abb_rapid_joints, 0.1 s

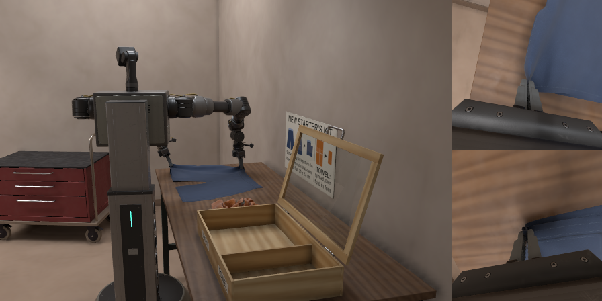R joints 87 60 -123 75 -53 -1 8, 497 -600 42, 8 -13 -99, -98 -18 -6, 7. L joints 83 -11 -116 66 -43 3 91, 528 -144 59, 7 -36 -93, -98 -18 0, 3. Torso joints 794. Base. Camera -2068 -355 717, 97 -6 -22, -6 -100 -1
T_ROB_R: MoveAbsJ [87.3,60.4,-123.2,75.3,-52.9,-1.5,7.7], vmax, fine, tool0;
T_ROB_R: g_MoveTo 6.7;
T_ROB_L: MoveAbsJ [82.9,-11.1,-115.5,66.4,-43.5,2.6,91.2], vmax, fine, tool0;
T_ROB_L: g_MoveTo 2.7;
Set_torso [794.3];
Set_base [0.0,0.0,0.0];

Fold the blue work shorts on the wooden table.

T_ROB_R: MoveAbsJ [88.4,64.3,-120.0,79.6,-55.0,-4.0,7.0], vmax, fine, tool0;
T_ROB_R: g_MoveTo 7.4;
T_ROB_L: MoveAbsJ [85.3,-8.3,-112.4,74.1,-44.1,-0.4,94.2], vmax, fine, tool0;
T_ROB_L: g_MoveTo 2.3;
